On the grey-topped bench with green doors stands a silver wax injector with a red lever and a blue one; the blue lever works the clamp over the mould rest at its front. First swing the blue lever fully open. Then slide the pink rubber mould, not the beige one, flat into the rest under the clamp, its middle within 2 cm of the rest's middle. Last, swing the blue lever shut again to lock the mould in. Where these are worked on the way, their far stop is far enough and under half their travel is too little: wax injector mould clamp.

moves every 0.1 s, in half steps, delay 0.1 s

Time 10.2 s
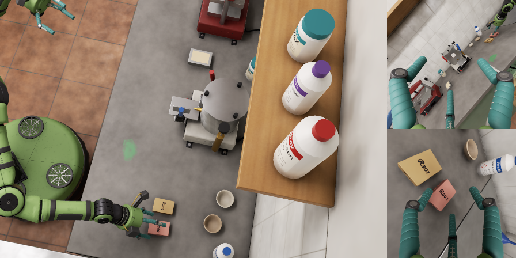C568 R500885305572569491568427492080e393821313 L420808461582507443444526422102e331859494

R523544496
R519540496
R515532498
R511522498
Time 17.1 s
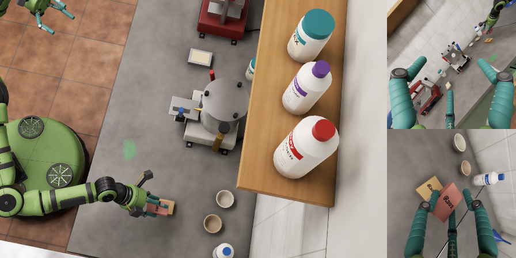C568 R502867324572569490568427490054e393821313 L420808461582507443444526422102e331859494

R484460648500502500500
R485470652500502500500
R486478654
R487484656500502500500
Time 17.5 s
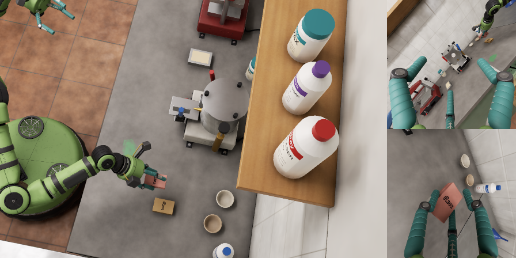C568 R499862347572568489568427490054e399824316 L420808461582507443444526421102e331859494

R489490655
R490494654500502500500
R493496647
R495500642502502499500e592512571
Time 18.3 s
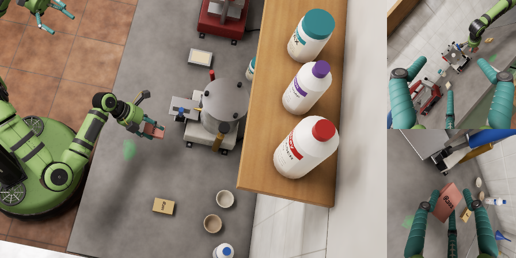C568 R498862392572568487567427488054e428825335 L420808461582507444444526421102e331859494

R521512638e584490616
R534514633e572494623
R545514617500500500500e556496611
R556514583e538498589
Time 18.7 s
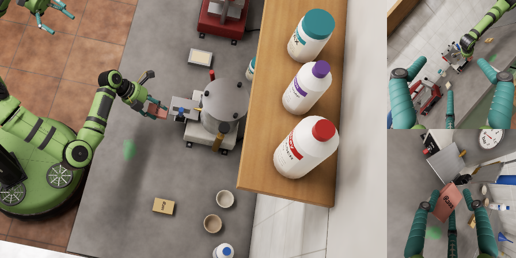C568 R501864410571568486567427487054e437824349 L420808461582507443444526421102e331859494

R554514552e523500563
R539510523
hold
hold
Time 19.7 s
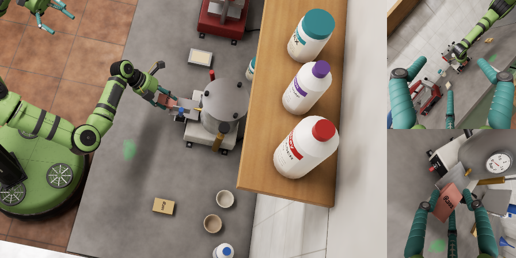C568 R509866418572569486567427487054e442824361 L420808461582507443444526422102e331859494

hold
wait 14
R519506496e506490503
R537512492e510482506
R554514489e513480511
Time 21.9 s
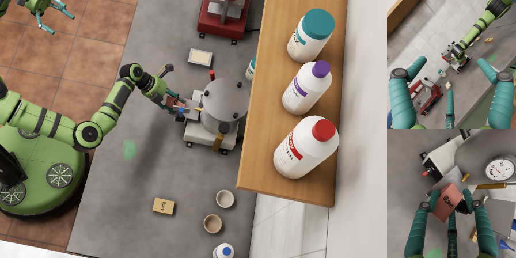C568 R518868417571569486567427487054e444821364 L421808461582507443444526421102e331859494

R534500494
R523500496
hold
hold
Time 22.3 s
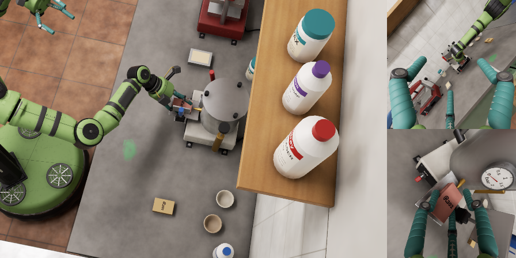C568 R524868416571569486567427487054e445821365 L420808461582507443444526421102e331859494

hold
hold
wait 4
R500500500500500500515
hold
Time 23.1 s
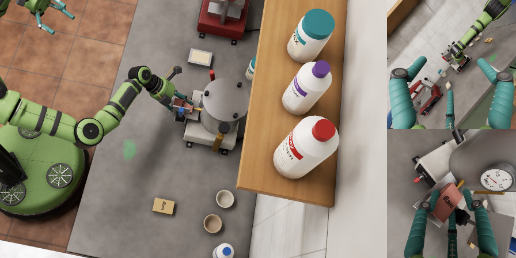C568 R525869415571569486567427487054e445821366 L420808461582507443444526422102e331859494

hold
hold
R490490503
R473470509502500499500
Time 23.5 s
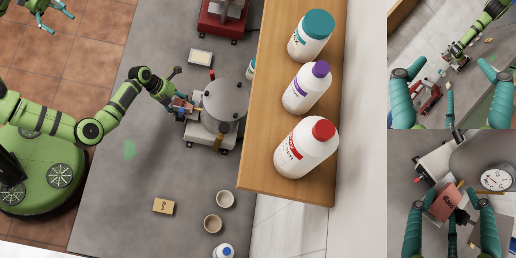C568 R525868415572569486567427487069e445821366 L420808461582507443444526422102e331859494

R454442516509502495500
R436414521520502491500
R430392520530502487497
R431376513539504487500
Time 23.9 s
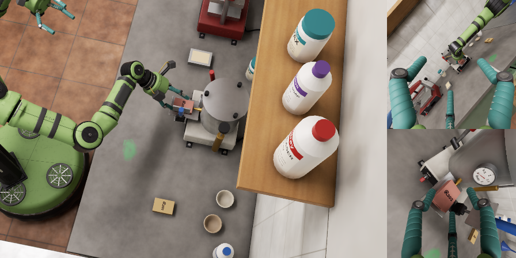C568 R516858418574567491564426481068e445818360 L420808461582507443444526422102e331859494

R439368491542504485496
R454370464543504486500
R473386430543504486500
R496412398544504488500
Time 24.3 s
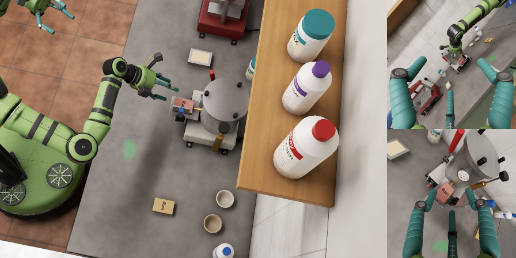C568 R509840416578562502559427465064e443814351 L420808462582507443444526422102e331859494

R520452387542504489500
R544494393541502490500
R558528420534502491497
R561550450526502494500
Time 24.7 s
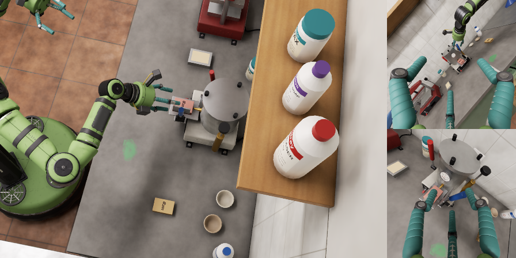C568 R512833400582555514554433448064e434803332 L420808461582507443444526422102e331859494

R555554475519500496500
R546552492
R531538498
R519524501
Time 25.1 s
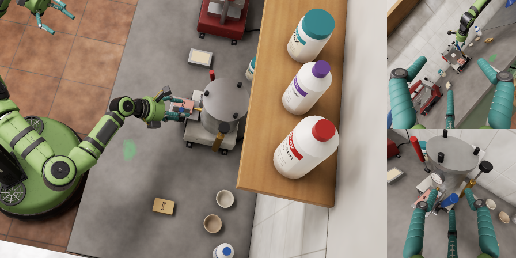C568 R520841396583552520552438442061e431802328 L421808461582507443444526422102e331859494

hold
R503504501
hold
hold
hold
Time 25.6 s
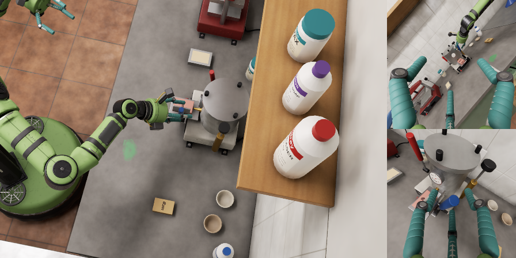C568 R522843396583552520552438442061e432804329 L420808461582507443444526422102e331859494

R502496511487494498463
R504494523474488499500
R508494537461482497500
R509496543457480497500
R508502546453478499495
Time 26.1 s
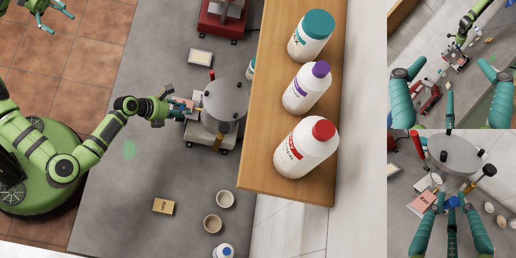C568 R522842398583553518554432450026e434806332 L420808461582507443444526422102e331859494

R508504546453476499500
R508508549453474499500
R508512549453474499500
R508516549453472499500
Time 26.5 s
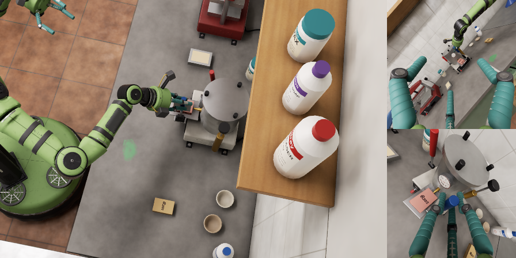C568 R524842405581556514558423475026e438809339 L420808461582507443444526421102e331859494

R508520549454472501500
R508524549454470501500
R508528549454470501500
R507532547454470501500
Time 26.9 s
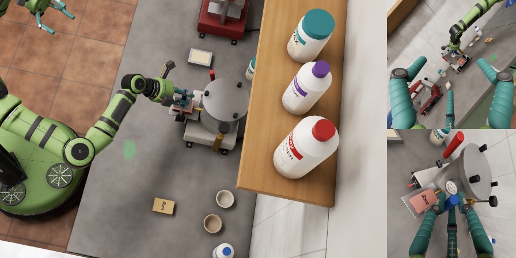C568 R526844413579560510560420506027e443812349 L420808461582507443444526421102e331859494

R506538545454470501500
R505542544455470503500
R503546540455470503500
R502550536455470503500
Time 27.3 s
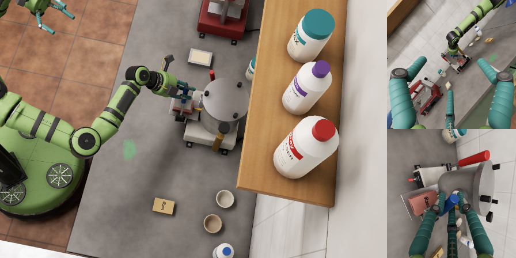C568 R527849419578562508558424530027e445813356 L421808461582507443444526421102e331859494

R501554534455470503500
R500558528457470502500
R497560523457470502500
R496556516462472502500
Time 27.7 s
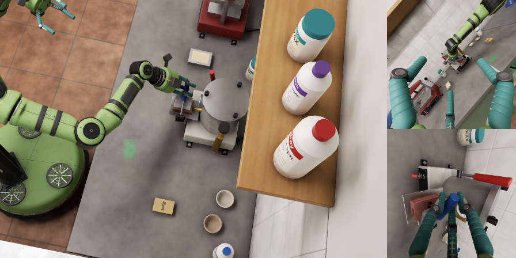C568 R529856425576565504553435555027e447814364 L421808462582507443444526421102e331859494

R494548510466476501500
R494532506477482500500
R493516500
R492504498
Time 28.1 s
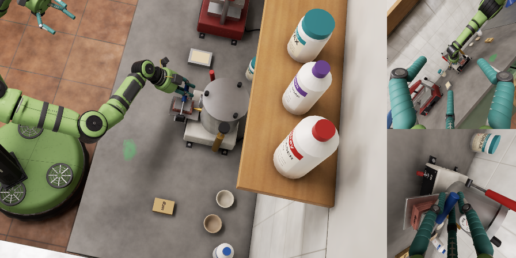C568 R529864428575566501545448573027e448816369 L421808462582507443444526421102e331859494

R492502498498498501500
hold
hold
R489500497498498501534
R485494497
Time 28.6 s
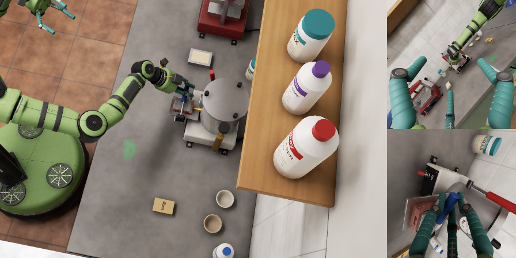C568 R529865428575566501544448573027e448816369 L421808462582507443444526421102e331859494

R468478498
R457458497500500500520
R442436499
R429418497500500500523
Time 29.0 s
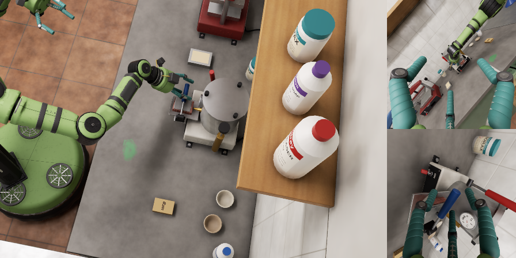C568 R525862428575566501543449574064e448815367 L420808461582507443444526422102e331859494

R423400499500500500500
R422392497500500500528
R432392498
R443404498
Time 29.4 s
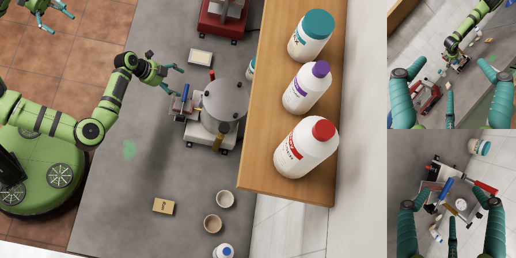C568 R514848428575566502543449574096e448810361 L420808461582507443444526422102e331859494

R464434498
R481464499
hold
hold
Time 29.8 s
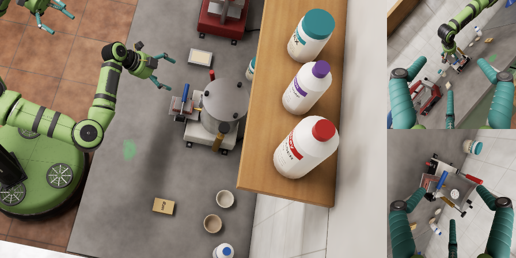C568 R507836427575566502543449574102e448806358 L420808461582507443444526422102e331859494

hold
hold
hold
hold
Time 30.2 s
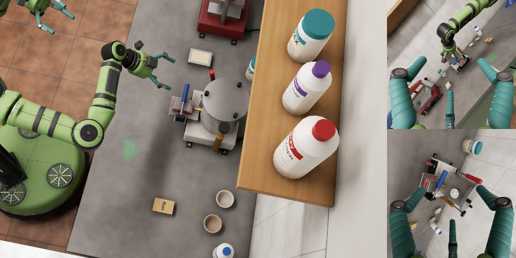C568 R507836427575566502543449574102e448806359 L420808461582507443444526422102e331859494

hold
hold
hold
hold
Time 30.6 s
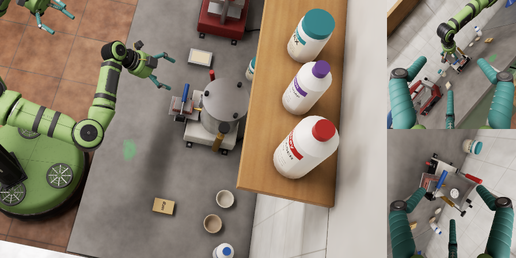C568 R507836427575566502544449574102e448806359 L420808461582507443444526422102e331859494

done
